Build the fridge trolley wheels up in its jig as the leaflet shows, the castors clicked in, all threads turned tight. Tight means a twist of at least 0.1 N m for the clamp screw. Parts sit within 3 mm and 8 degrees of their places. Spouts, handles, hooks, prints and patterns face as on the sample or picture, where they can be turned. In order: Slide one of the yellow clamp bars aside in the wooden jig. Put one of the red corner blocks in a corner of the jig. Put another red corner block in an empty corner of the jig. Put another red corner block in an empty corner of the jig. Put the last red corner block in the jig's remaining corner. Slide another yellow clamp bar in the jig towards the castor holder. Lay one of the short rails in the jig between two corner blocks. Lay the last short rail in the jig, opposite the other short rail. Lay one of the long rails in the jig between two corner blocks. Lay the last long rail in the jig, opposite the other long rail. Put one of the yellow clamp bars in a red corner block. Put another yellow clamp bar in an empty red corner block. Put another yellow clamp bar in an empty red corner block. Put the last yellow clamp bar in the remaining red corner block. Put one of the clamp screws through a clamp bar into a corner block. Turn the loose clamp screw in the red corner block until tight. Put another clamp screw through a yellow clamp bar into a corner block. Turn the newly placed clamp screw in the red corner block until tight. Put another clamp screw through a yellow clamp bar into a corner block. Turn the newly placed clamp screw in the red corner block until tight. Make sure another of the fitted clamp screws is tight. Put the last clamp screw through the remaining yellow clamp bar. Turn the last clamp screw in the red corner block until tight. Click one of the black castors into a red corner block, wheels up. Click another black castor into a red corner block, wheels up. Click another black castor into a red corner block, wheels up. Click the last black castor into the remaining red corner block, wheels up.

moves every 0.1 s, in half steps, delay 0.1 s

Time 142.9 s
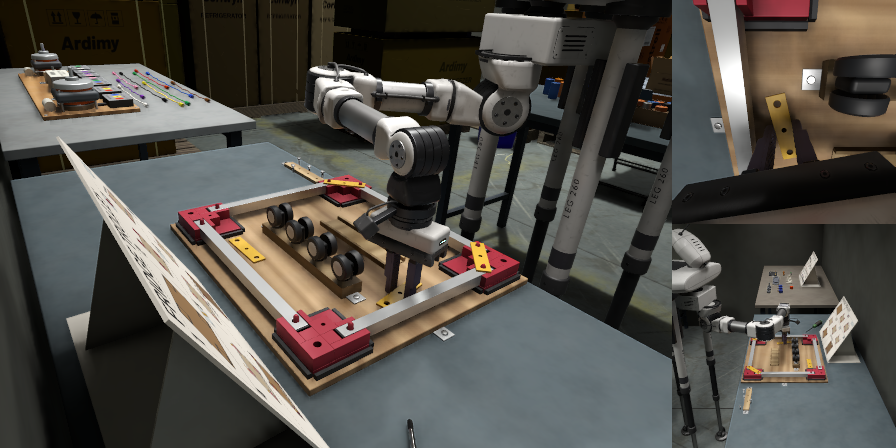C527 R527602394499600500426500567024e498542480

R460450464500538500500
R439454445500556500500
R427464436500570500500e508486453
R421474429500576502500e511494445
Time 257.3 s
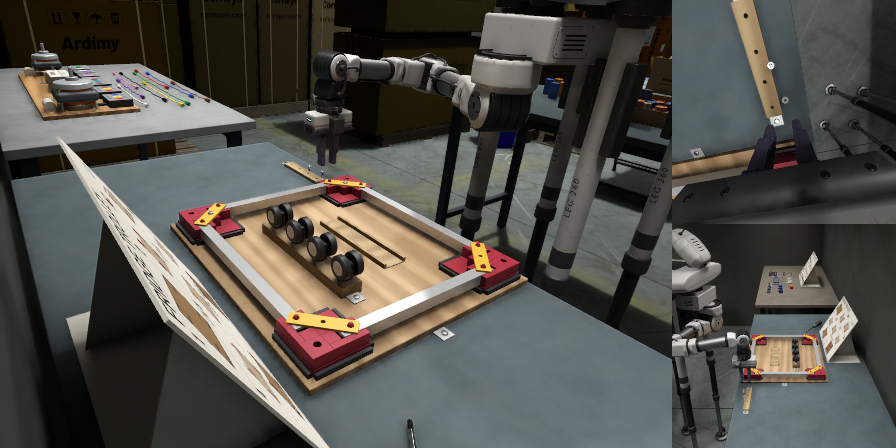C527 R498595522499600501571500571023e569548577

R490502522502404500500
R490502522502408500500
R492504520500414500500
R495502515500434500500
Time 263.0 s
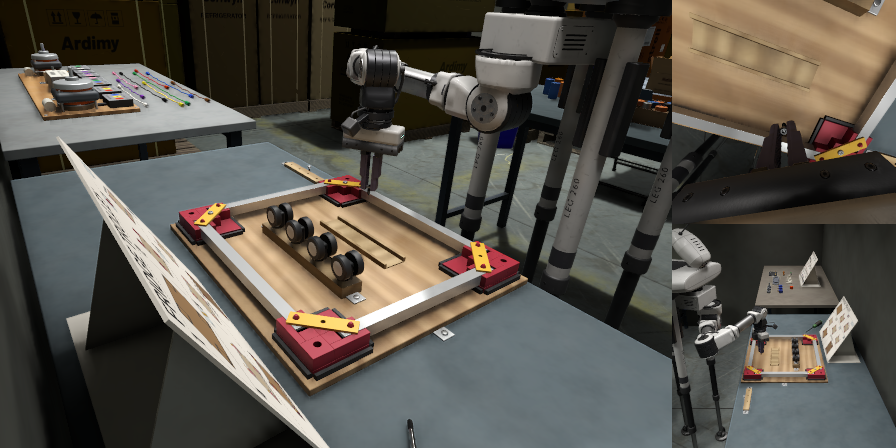C527 R523587458499600501404499529010e517540544

R578496404498446500500
R582496407498446500500
R585496410500446498500
R588498412500446498500
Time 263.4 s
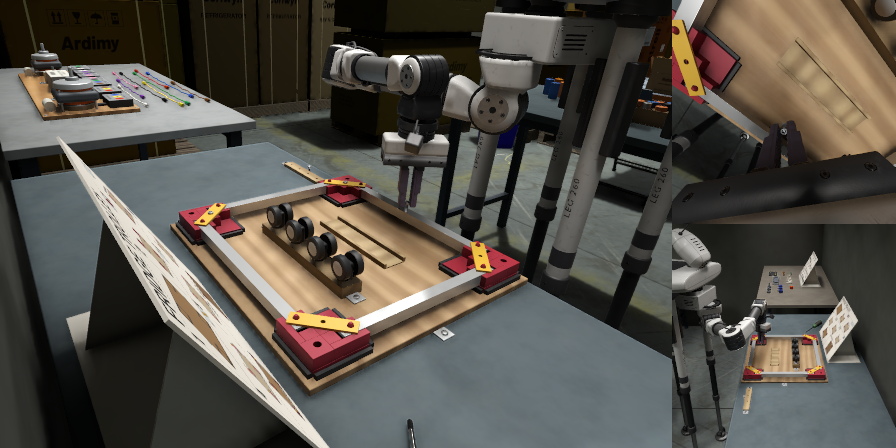C527 R540586437499600500401499489010e502536515

R588500414498446498500
R581502419498448500500
R573504429500454500500
R550508448500468500500
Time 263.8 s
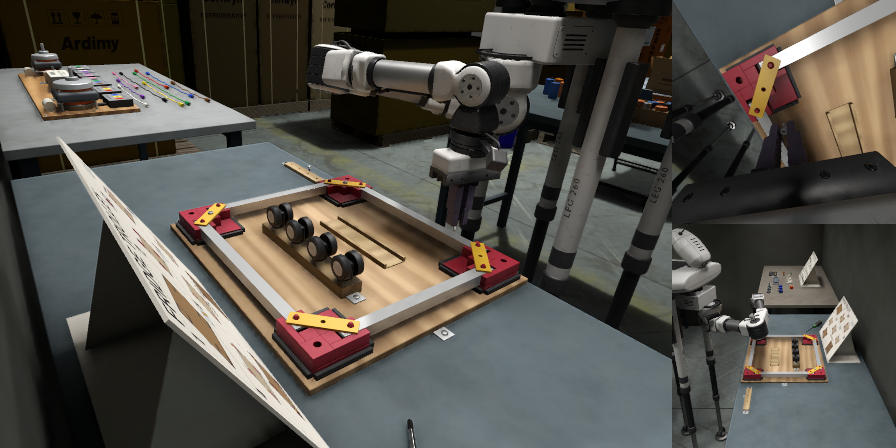C527 R559586419499600500412499452010e499534483

R530510469500482498500
R512510487
R503508497498498500500
hold
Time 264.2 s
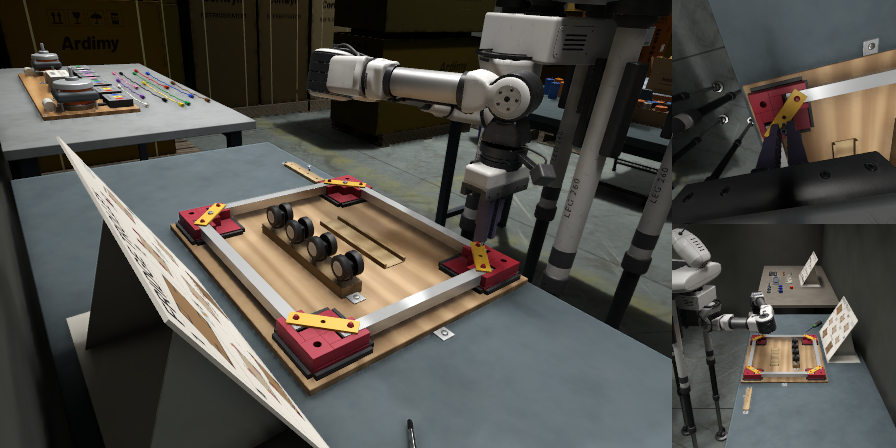C527 R565588413500600500419500442010e500535476

R500502500500500500500
hold
hold
hold
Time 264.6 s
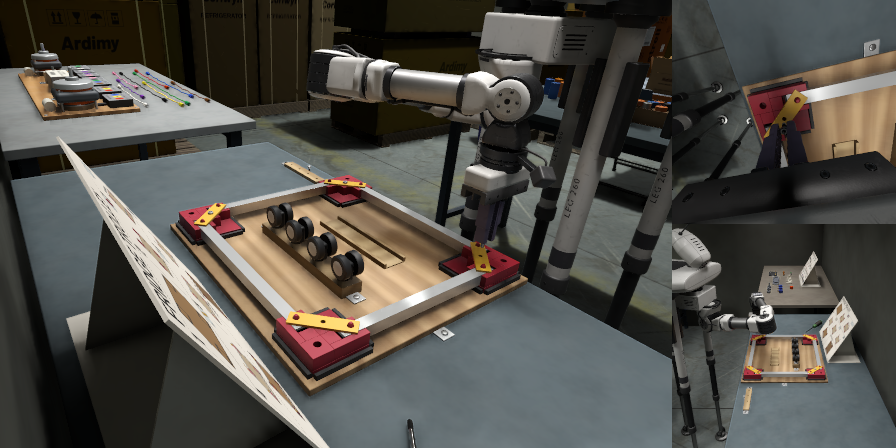C527 R565588413499600500419499441010e500535476

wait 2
R500506500
R500514500
R500516500
R500512500
R500508500
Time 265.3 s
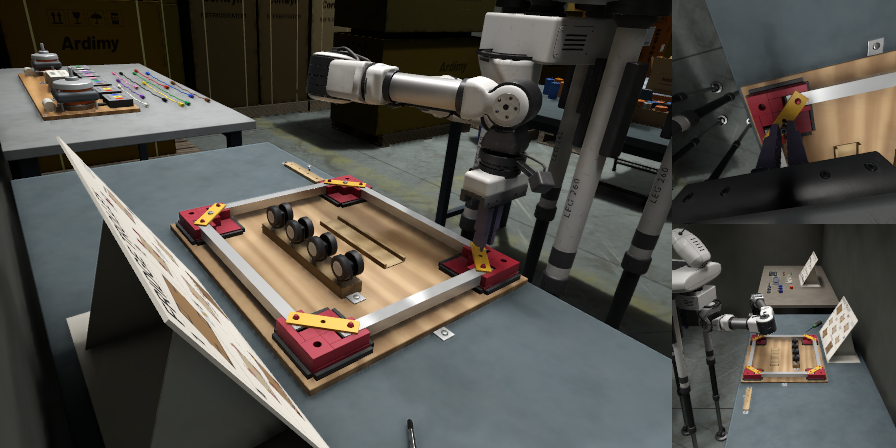C527 R565591413499600500419499442010e499536476

R500506500
R500506500
R500506500
R500506500
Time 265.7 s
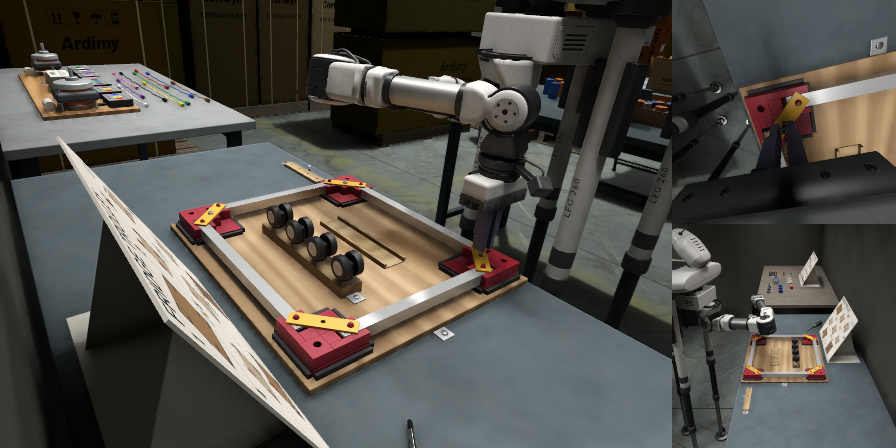C527 R565592413499600500419499442010e499537476

R500506500
hold
hold
hold
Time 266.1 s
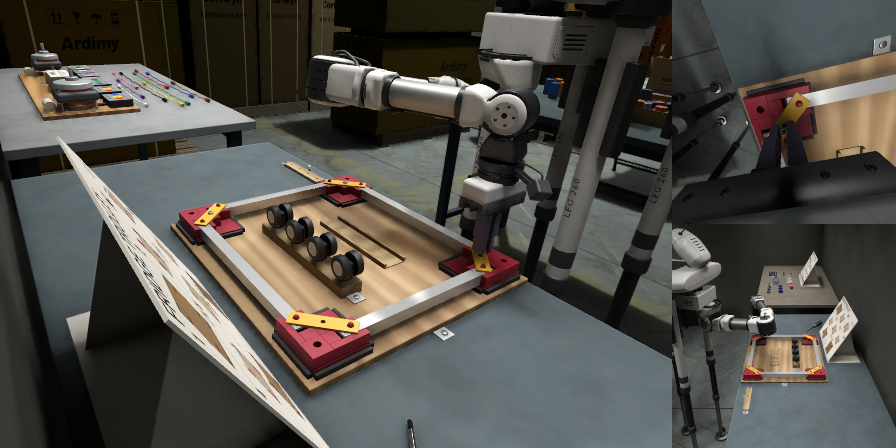C527 R565593413499600500419499441010e499537476

R500502500
R500506500
R500506500
R500506500
hold
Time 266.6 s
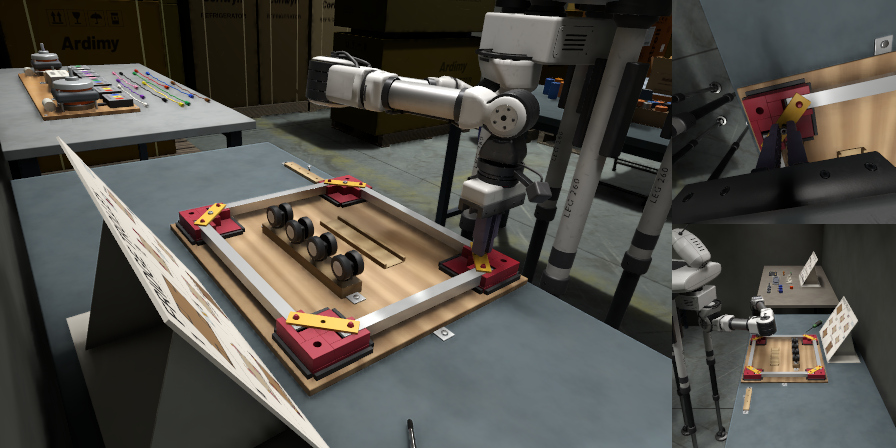C527 R565595413499600500419499442010e499538476

hold
hold
R500504500
R500508500500500500510
R500506500500500500508
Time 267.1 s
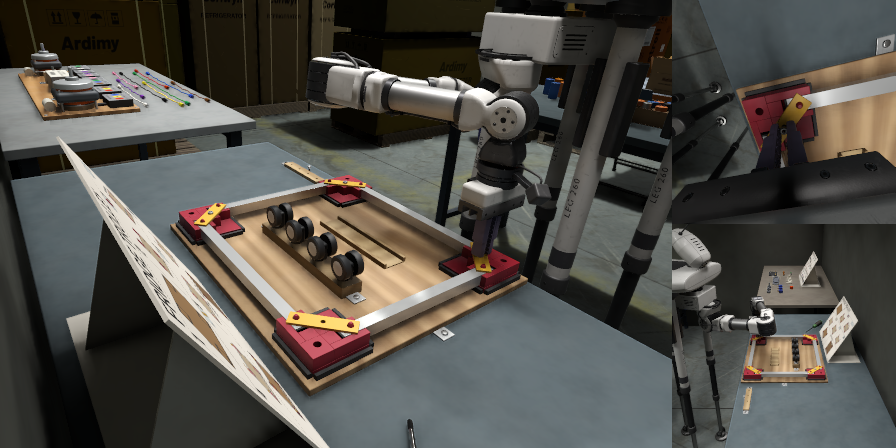C527 R565596413499600500419499442010e499538476

hold
hold
hold
R500498500
